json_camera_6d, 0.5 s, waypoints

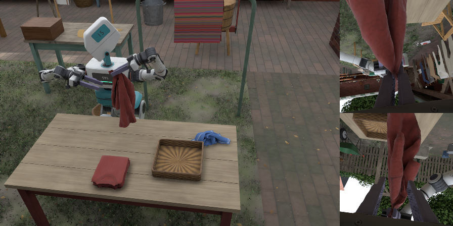R -436 -168 1776, 94 33 1, 21 -59 78, 47. L -333 -235 1704, -88 39 28, 1 60 -80, 6. Base. Camera 2106, -3 -80 -60
{"right": {"position": [-0.436, -0.168, 1.776], "rotation": [-0.262, 0.732, 0.629, 0.205, -0.595, 0.777], "gripper": 0.047}, "left": {"position": [-0.333, -0.235, 1.704], "rotation": [0.482, 0.699, 0.528, 0.006, 0.600, -0.800], "gripper": 0.006}, "base": [0.000, 0.000, 0.000]}

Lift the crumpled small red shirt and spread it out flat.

{"right": {"position": [-0.351, -0.143, 1.773], "rotation": [-0.257, 0.741, 0.620, 0.166, -0.598, 0.784], "gripper": 0.047}, "left": {"position": [-0.333, -0.235, 1.704], "rotation": [0.481, 0.700, 0.528, 0.005, 0.600, -0.800], "gripper": 0.006}, "base": [0.000, 0.000, 0.000]}
